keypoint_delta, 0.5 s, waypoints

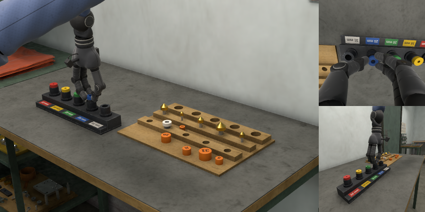R -258 655 1651, 0 100 8, -71 -6 70, 14, tips 0 -19 176, 15 16 177, -15 20 178. Camera 751, -2 39 92, 100 4 0

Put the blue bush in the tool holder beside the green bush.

R500505500490499509510501490t500513495i500491497m500486495
